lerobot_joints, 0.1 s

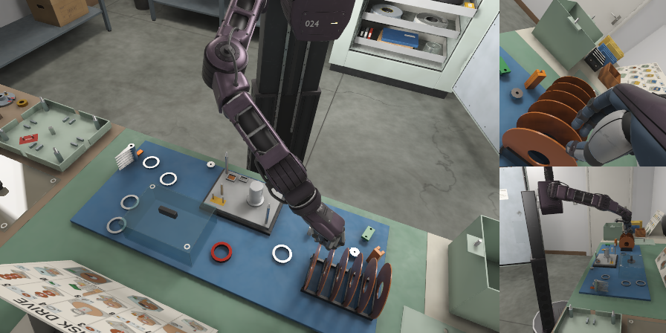R joints 73 28 -97 56 116 -33 -51, 627 -95 179, 11 3 -99, 51 86 9, 13, tips 13 26 105, 20 52 105, 5 52 105, -8 34 56, -18 33 50. Torso joints 870. Base. Camera 943 -337 799, -66 13 -74, 14 99 5
{"j1.pos": 73.1, "j2.pos": 28.4, "j3.pos": -97.4, "j4.pos": 56.3, "j5.pos": 115.7, "j6.pos": -33.0, "j7.pos": -51.1, "grip.pos": 16, "thumb_x.pos": 12.6, "thumb_y.pos": 26.3, "thumb_z.pos": 104.6, "index_x.pos": 19.7, "index_y.pos": 52.4, "index_z.pos": 105.3, "middle_x.pos": 5.2, "middle_y.pos": 51.9, "middle_z.pos": 105.4, "ring_x.pos": -8.3, "ring_y.pos": 34.1, "ring_z.pos": 55.7, "little_x.pos": -18.1, "little_y.pos": 33.0, "little_z.pos": 50.5, "t1.pos": 870.4, "forward.pos": 0.0, "left.pos": 0.0, "turn_left.pos": 0.0}

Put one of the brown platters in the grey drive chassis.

{"j1.pos": 70.2, "j2.pos": 26.3, "j3.pos": -94.5, "j4.pos": 51.1, "j5.pos": 117.2, "j6.pos": -34.4, "j7.pos": -56.6, "grip.pos": 16, "thumb_x.pos": 12.6, "thumb_y.pos": 26.4, "thumb_z.pos": 104.6, "index_x.pos": 19.7, "index_y.pos": 52.0, "index_z.pos": 105.5, "middle_x.pos": 5.2, "middle_y.pos": 51.8, "middle_z.pos": 105.5, "ring_x.pos": -8.4, "ring_y.pos": 34.2, "ring_z.pos": 54.9, "little_x.pos": -17.7, "little_y.pos": 32.9, "little_z.pos": 50.2, "t1.pos": 870.5, "forward.pos": 0.0, "left.pos": 0.1, "turn_left.pos": 0.0}
